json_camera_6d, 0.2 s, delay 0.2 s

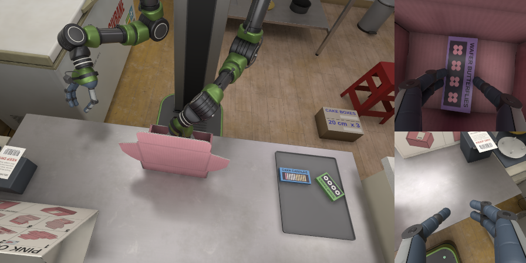R -436 -96 848, -36 83 42, -90 -43 8, 36, tips 0 -27 145, 12 26 147, -12 26 147. L -72 73 905, -11 76 64, -99 -14 0, 49, tips 0 32 145, 12 -31 146, -12 -37 147. Base. Camera 1624, 8 -51 -85
{"right": {"position": [-0.436, -0.096, 0.848], "rotation": [-0.244, 0.346, -0.906, -0.899, -0.432, 0.078], "gripper": 0.036, "thumb": [0.000, -0.027, 0.145], "index": [0.012, 0.026, 0.147], "middle": [-0.012, 0.026, 0.147]}, "left": {"position": [-0.072, 0.073, 0.905], "rotation": [-0.086, 0.634, -0.769, -0.990, -0.140, -0.005], "gripper": 0.049, "thumb": [0.000, 0.032, 0.145], "index": [0.012, -0.031, 0.146], "middle": [-0.012, -0.037, 0.147]}, "base": [0.000, 0.000, 0.000]}

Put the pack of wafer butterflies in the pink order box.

{"right": {"position": [-0.436, -0.096, 0.848], "rotation": [-0.244, 0.345, -0.906, -0.899, -0.432, 0.077], "gripper": 0.035, "thumb": [0.000, -0.026, 0.146], "index": [0.012, 0.025, 0.147], "middle": [-0.012, 0.026, 0.147]}, "left": {"position": [-0.072, 0.074, 0.907], "rotation": [-0.086, 0.633, -0.769, -0.990, -0.142, -0.006], "gripper": 0.053, "thumb": [0.000, 0.034, 0.145], "index": [0.012, -0.034, 0.146], "middle": [-0.012, -0.040, 0.147]}, "base": [0.000, 0.000, 0.000]}
